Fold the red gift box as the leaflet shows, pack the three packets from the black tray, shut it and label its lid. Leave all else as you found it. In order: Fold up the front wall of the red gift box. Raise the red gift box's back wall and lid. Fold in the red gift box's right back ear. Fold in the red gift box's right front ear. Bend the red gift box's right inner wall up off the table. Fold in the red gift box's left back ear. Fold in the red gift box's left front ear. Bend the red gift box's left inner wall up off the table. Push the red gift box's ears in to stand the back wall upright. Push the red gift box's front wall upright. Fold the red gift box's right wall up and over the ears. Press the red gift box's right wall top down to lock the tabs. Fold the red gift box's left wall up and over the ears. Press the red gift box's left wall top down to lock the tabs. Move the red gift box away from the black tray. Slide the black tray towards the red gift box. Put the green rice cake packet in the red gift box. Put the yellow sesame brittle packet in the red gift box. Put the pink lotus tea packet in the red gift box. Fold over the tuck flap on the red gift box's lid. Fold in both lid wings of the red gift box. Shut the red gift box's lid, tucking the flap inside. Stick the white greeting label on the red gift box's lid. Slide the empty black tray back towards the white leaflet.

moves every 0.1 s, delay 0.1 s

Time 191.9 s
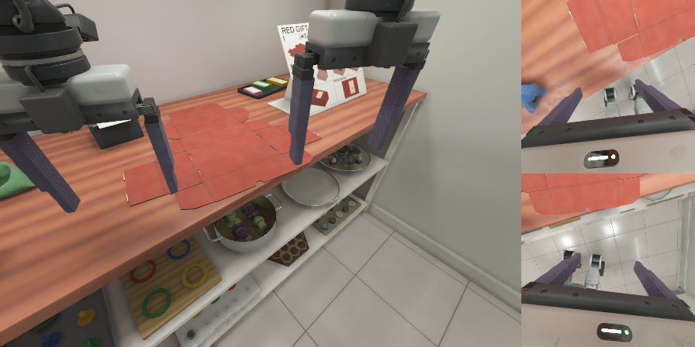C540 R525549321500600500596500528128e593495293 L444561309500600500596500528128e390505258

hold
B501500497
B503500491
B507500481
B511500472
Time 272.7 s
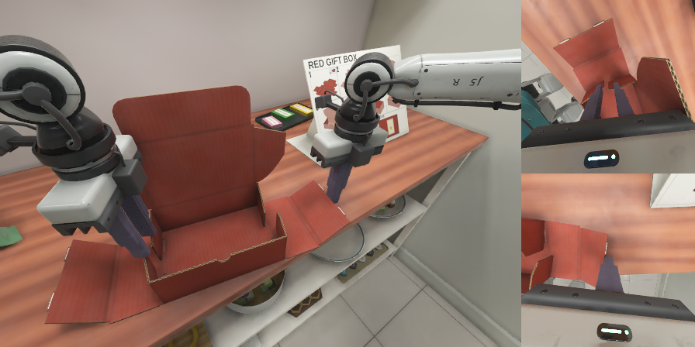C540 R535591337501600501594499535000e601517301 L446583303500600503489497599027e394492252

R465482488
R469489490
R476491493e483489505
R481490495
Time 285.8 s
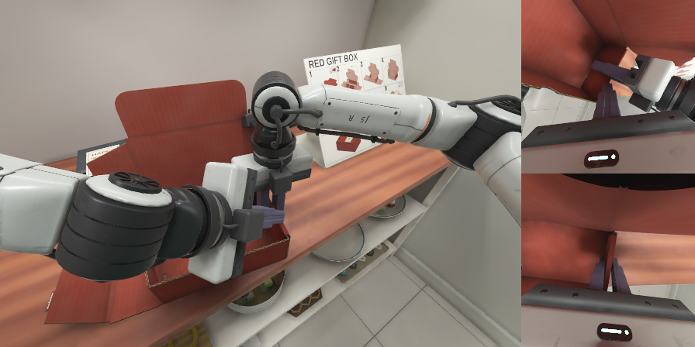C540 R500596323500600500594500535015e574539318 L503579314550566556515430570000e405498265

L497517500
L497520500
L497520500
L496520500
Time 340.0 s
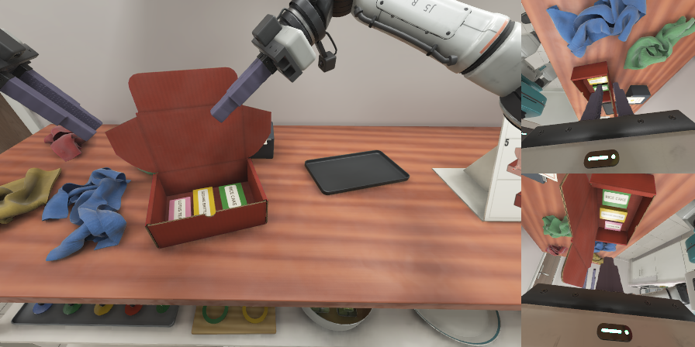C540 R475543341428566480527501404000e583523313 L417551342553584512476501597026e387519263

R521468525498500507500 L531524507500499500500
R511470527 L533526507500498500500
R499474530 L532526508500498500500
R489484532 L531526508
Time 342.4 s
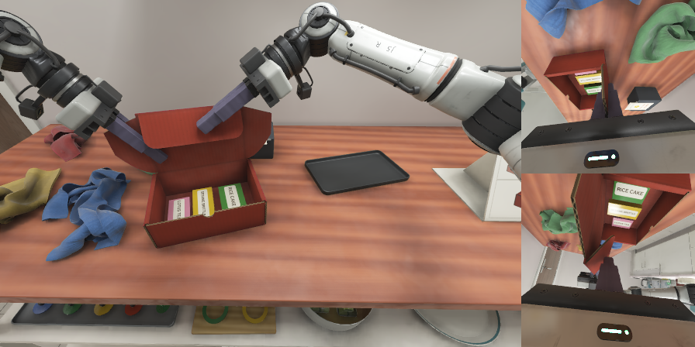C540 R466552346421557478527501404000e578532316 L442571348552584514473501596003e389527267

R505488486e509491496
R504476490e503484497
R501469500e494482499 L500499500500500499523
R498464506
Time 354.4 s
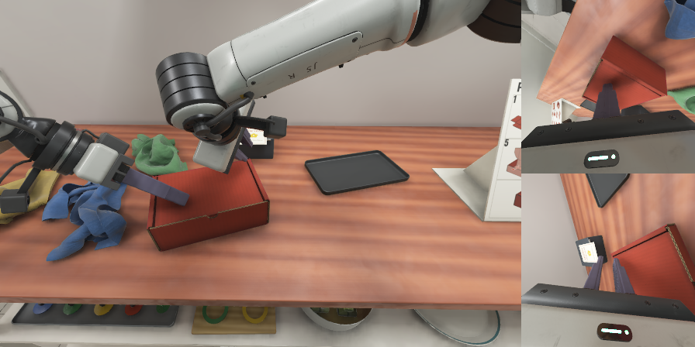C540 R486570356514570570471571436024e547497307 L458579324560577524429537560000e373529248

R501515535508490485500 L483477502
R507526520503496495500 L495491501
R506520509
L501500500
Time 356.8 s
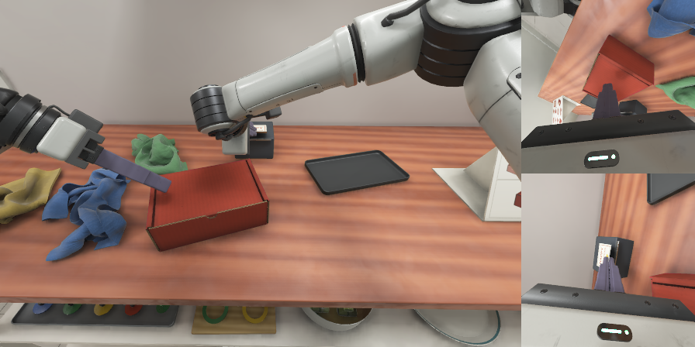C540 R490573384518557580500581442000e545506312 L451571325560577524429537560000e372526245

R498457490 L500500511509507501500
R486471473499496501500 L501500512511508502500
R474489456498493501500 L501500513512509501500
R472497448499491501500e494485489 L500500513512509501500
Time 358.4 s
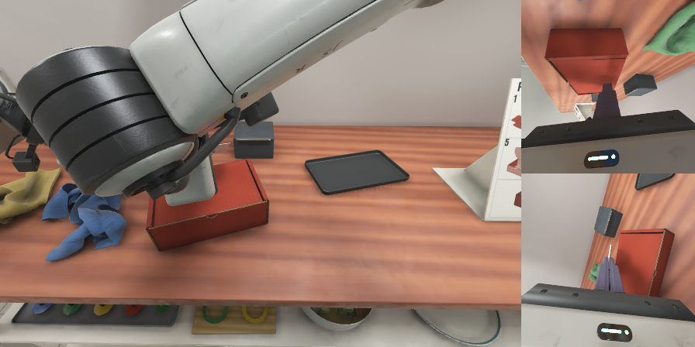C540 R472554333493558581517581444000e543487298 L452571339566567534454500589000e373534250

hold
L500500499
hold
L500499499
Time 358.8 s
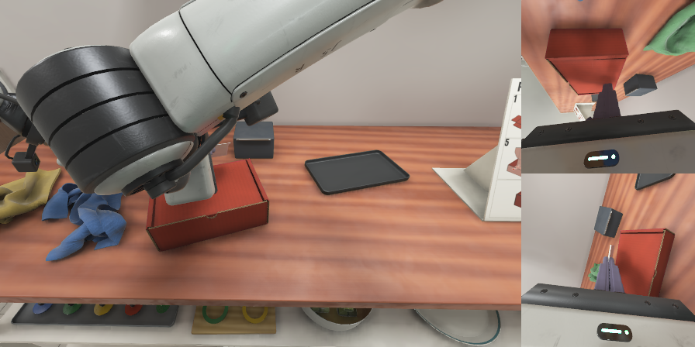C540 R472554334493558581517581444000e543487298 L452571339566567534454500589000e373534250

hold
L500500500
hold
R500506500
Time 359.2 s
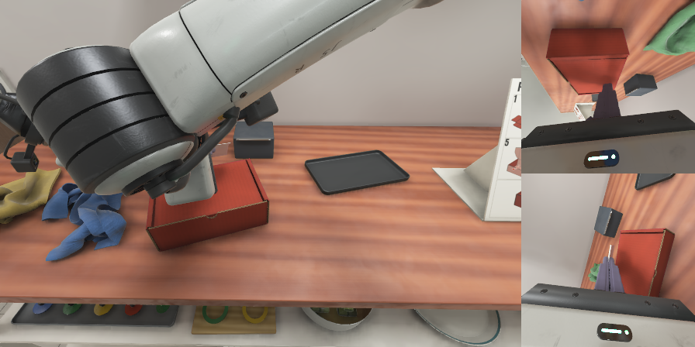C540 R472554334493558581517581444000e543487298 L452570339566567534454500589000e373534250

R500515501
R500521502500501500500
R500522502
R501521498500501500500
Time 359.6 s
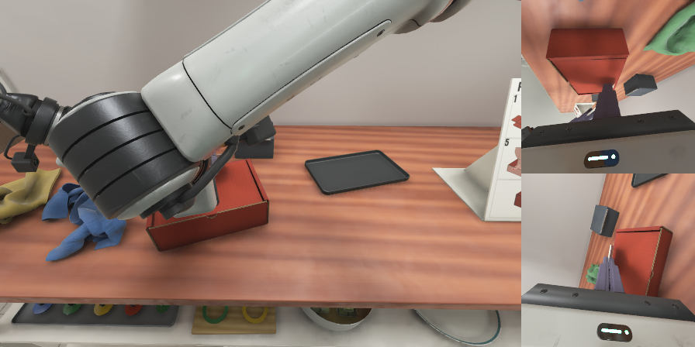C540 R472561334494558582517581444000e541489300 L452570339566567534454500589000e373534250

R503521490e489504500
R504518488
R503514490
R503517492 L507500502
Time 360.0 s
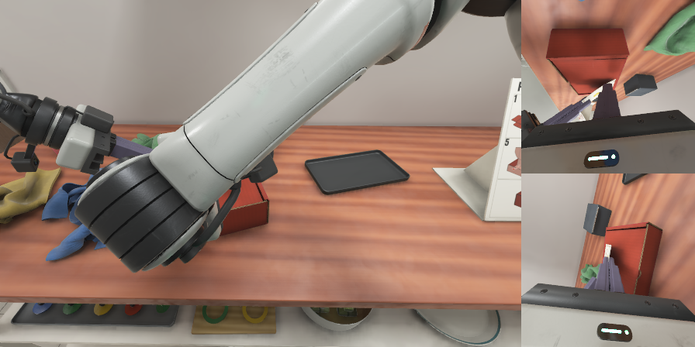C540 R473569331494557582516581444000e536491300 L452570339566567534454500589000e373534250

R502524493 L520501506
R502522495 L529502509
R501511497 L531503510e514493518
L528508508
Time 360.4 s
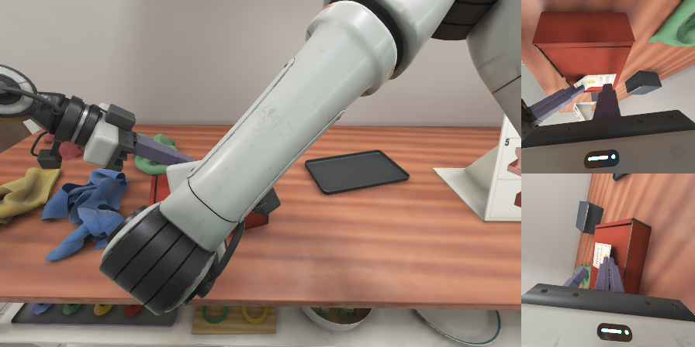C540 R474578328494557582516581444000e532495301 L461571342566567534454500589000e376533254

L522516506
R500499500500500500513 L514520504
L505516502
R500498501 L501510500
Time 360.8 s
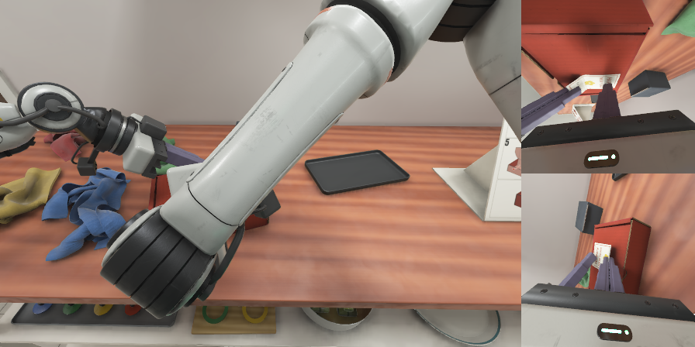C540 R474578328494557582516581444000e531495302 L470578344566567534454500589000e381533260

R499497502
R499497503
hold
R500500498
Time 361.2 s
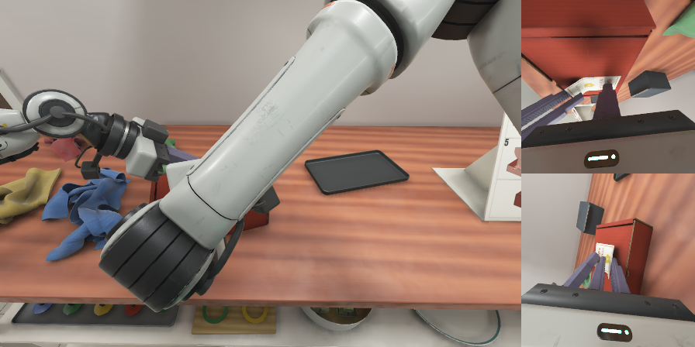C540 R473577329494557582516581444013e532495302 L470578345566566535454499589000e381535260

R501500492
R501498485 L500501497
R501496483 L500496495
R510491487498501498500 L503493489
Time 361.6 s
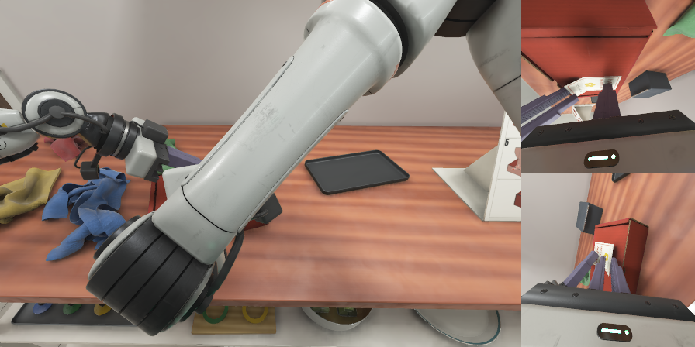C540 R474576324494557582516581444013e531494301 L470578344566567534454500589000e381534260

R526482495495502496500 L506495480
R539480503491503494500 L506502479
R546485509488504491500 L504508488
R550489513486504489500e554496502 L501510497
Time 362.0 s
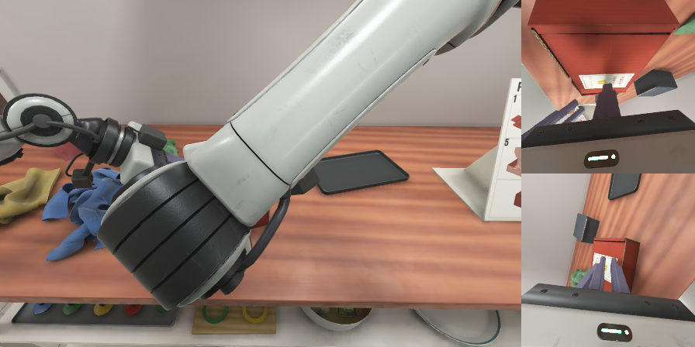C540 R487569323501565576520574436013e542490301 L472577337566567535454499589000e378533257

R551492514486504489500e552500500 L500506499
R551496516487505489500 L501498497
R550504518487505489500 L502487494
R546512519487505489503 L504482487
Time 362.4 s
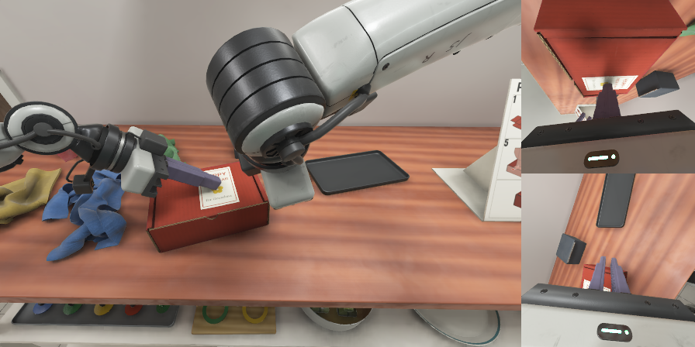C540 R506566329515577562526558422013e566491302 L472579336566567535454500589000e378533256

R543518520487505488500 L507491476
R538523521487504488500 L507503476
R535526520487504489500e505515508 L504512487
R532526519487505489500 L501515497
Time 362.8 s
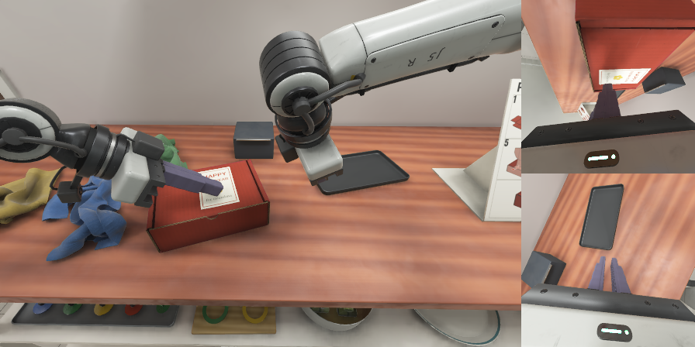C540 R525574337533584543528535411015e576499305 L475575328566567535454500589000e376530253

R530524518487505489500 L500513500e501501501
R527522517487504489500 L500508500
R525520515487504490500
R518514511490503492500 L496493500499500500540
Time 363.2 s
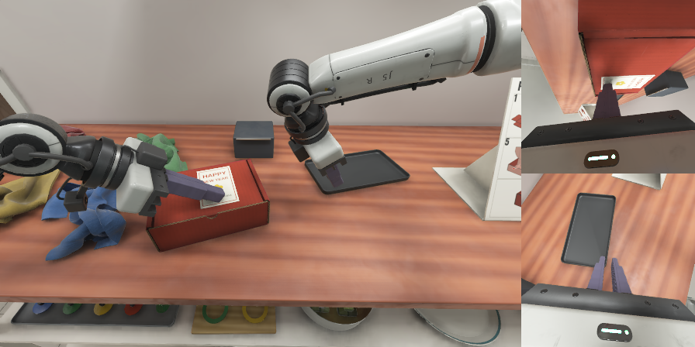C540 R540585346551584520525508403016e574505309 L475579327566566535454499589000e375530253

R508506505496501496500 L489474499499500500540
L478461498500500500540
L466465496500500501540
L458472497500500500540
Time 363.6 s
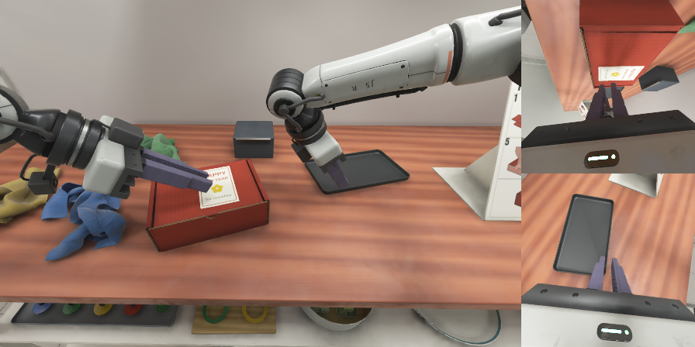C540 R544588348556582513523500403016e572509312 L468567326566567535454500589026e373528249

L455476497500500500534
L465483497
L484492498500501500500
hold
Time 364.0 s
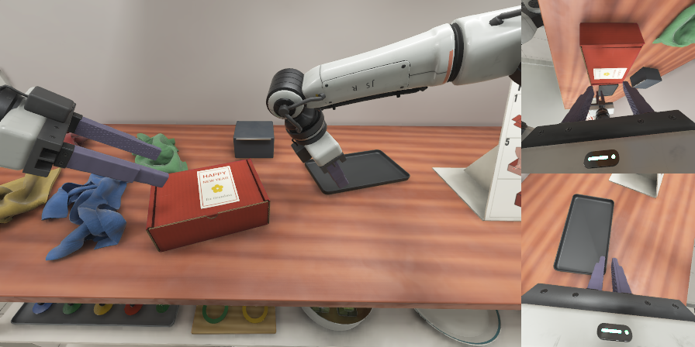C540 R544588348556582514523501403016e572509312 L452558325566567535454500589070e368528239

hold
hold
hold
R506510503
R510519505
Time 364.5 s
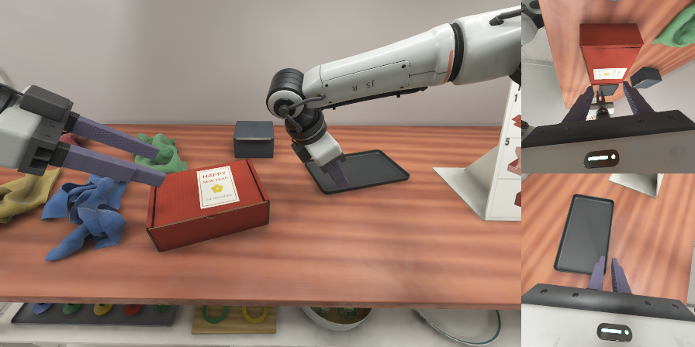C540 R544588348556582514523501403016e572508312 L452558325566567534454500589070e368528239

R508520503
R503515501
R500509500
R500504500
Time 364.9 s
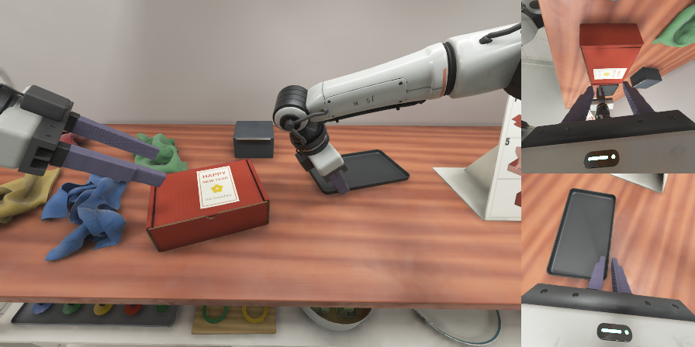C540 R547596349556582514523501403016e573512313 L452558325566567534454500589070e368528239

hold
hold
R500500500500500500484
hold
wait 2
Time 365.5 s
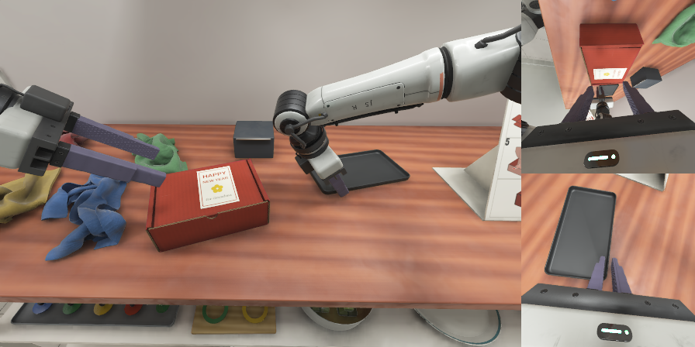C540 R547597349556582514523501403016e573513313 L452558325566567534454500589070e368528239

hold
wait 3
R501500501
R505500508
R512500517
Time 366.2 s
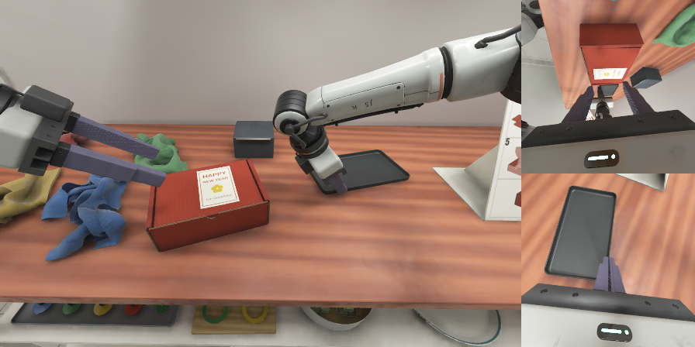C540 R547597349556582514523500403002e573513313 L452558325566567534454500589070e368528239

R519500527e505501500
R525500534
R529500537
R529499536501501499500e509516502 L500500500
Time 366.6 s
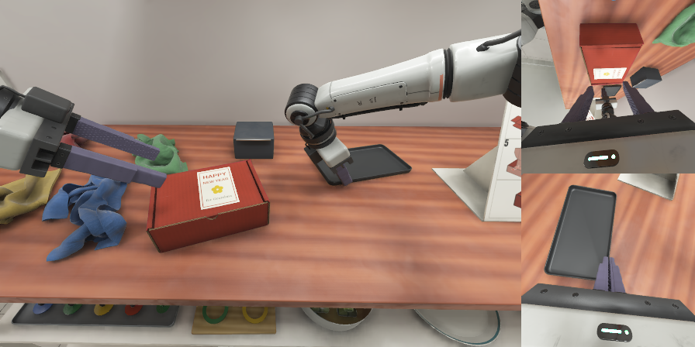C540 R554597360555582513523500403002e576515313 L452559325566567534454500589070e368529239

R532499533
R535499529
R537499526e512509498
R540499522501501500500e514513499 L500500500
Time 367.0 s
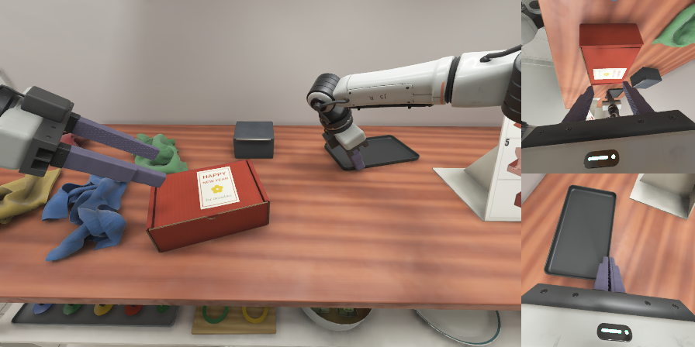C540 R566597373556582512522500402002e580520313 L452559325566567534454500589070e368529239

R542499518501502499500
R543499513
R543499510501501499500
R544499508501502499500
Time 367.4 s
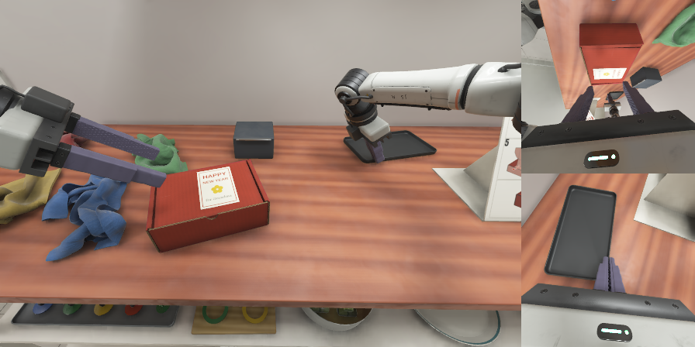C540 R587597383556582511520500402002e586524312 L452559325566567534454500589070e368529239

R544500507e516511494
R544499506501502499500
R545499505
R544499506500502500500
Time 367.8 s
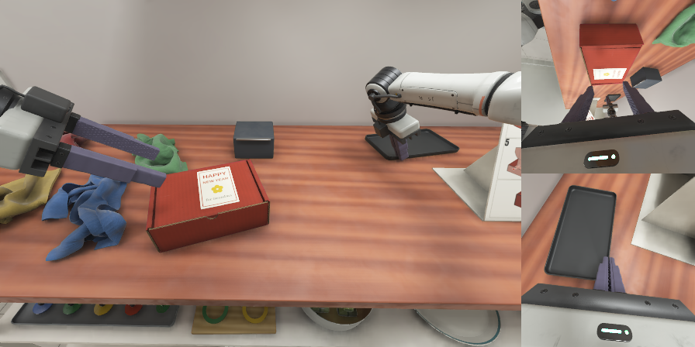C540 R606597386556582510518500402002e593528309 L452558325566567534454500589070e368529239

R544499507500503499500
R542500507501503499500
R533499505
R523499503501501499514
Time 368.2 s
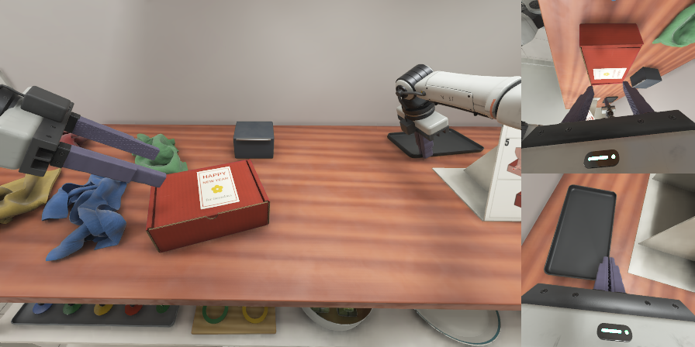C540 R626597389556583508514500401002e594531309 L452558325566567534454500589070e368529239

R511499503
hold
hold
R500500500
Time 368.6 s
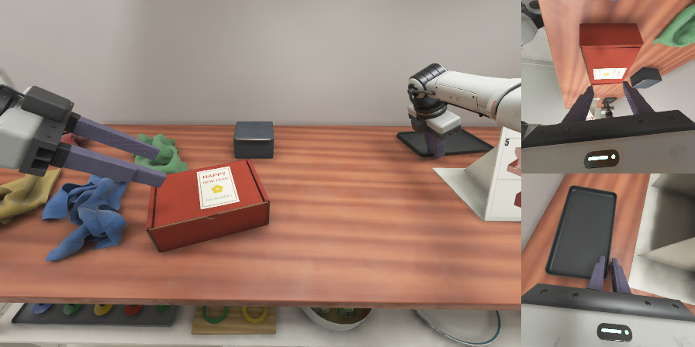C540 R632597390556582508513500401016e593532310 L452558325566567534454500589070e368528239

hold
hold
hold
R492480498
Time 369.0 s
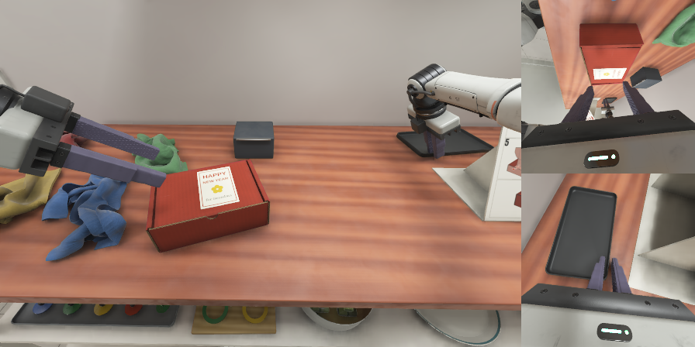C540 R632597390557582508513501401016e593532310 L452558325566567534454500589070e368529239

R482462494500500500540
R470461488500500500540
R461472482499501500540
R456479480499501500540
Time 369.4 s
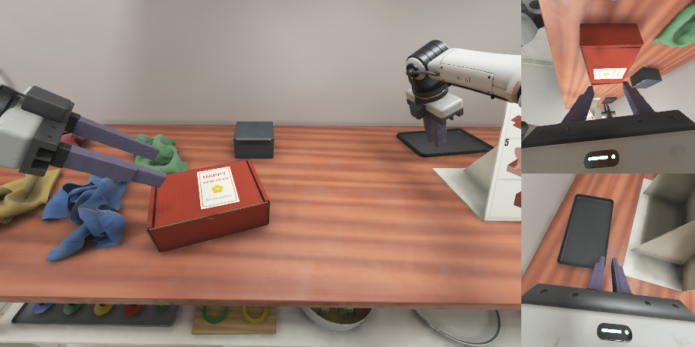C540 R622583386557582508513501401016e596525307 L452558325566567534454500589070e368529239

R454482479500500500540
R456484479500500500533e500486496
R459485481
R463487483
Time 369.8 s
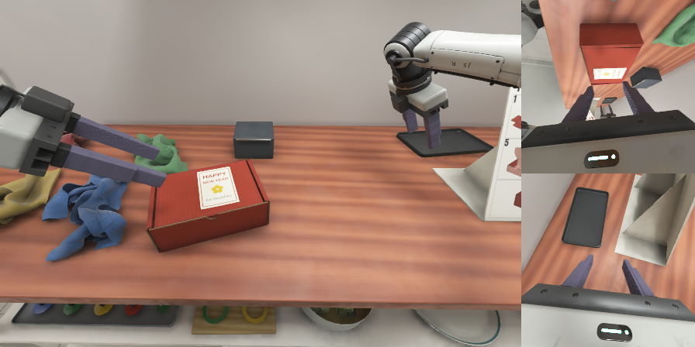C540 R603575377557581509514501401071e598519304 L452559325566567534454500589070e368529239

R468489485
R482494492
R494499497
hold
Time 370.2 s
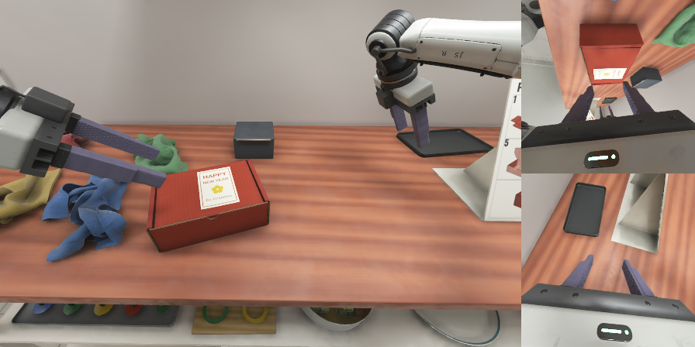C540 R592571372557582509513501401071e596516304 L452559325566567534454500589070e368529239

R500500500
hold
hold
hold
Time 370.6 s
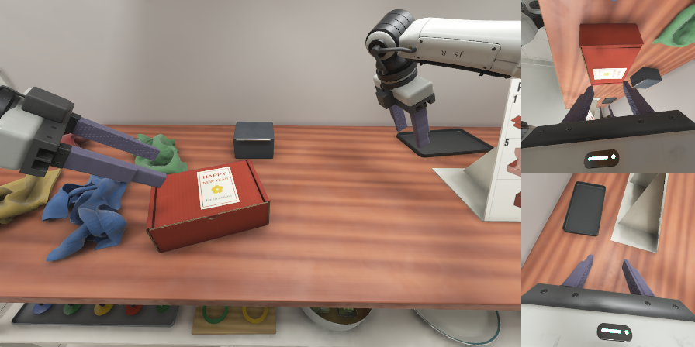C540 R592571372557582508513501401071e596516304 L452559325566567534454500589070e368529239

hold
hold
hold
hold
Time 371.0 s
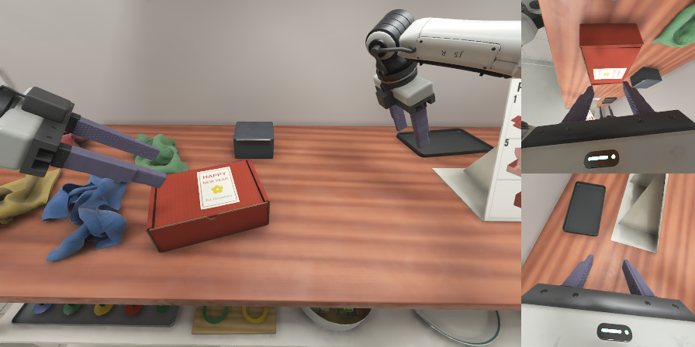C540 R592571372557582508513501401071e595516304 L452559325566567534454500589070e368529239

hold
hold
hold
hold
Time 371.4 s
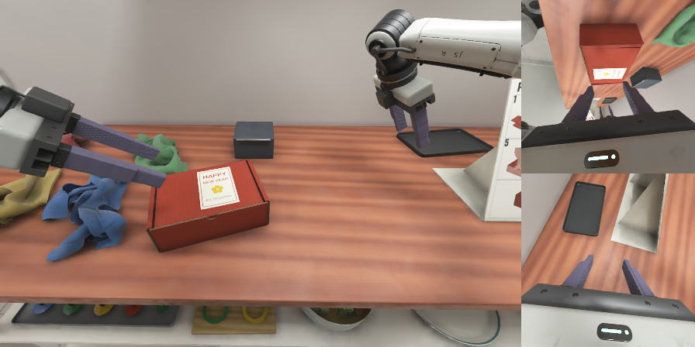C540 R592571372557582508513501401071e595516304 L452559325566567534454500589070e368529239

done
